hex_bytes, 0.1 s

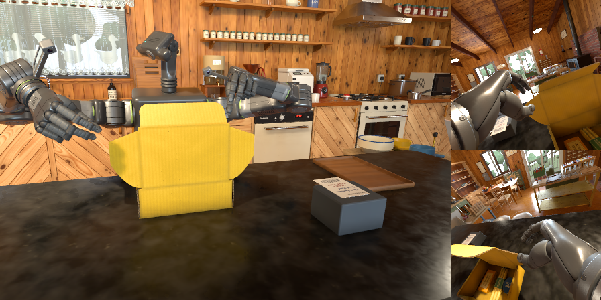R -276 132 631, 80 57 18, 22 0 -97, 28, tips 15 25 125, 24 68 125, 6 69 125, -10 40 66, -21 39 59. L 19 99 818, -16 67 -72, -25 68 69, 34, tips 15 -22 124, 24 -71 125, 7 -71 125, -10 -40 66, -21 -39 60. Base. Camera 353, 0 27 96, 100 -1 0

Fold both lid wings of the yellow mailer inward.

800800800800800800B4280080080080080080080080080080080080080080080078E7EF7D57318757E3A5F800800800800800800800800800800800800800800800800800800
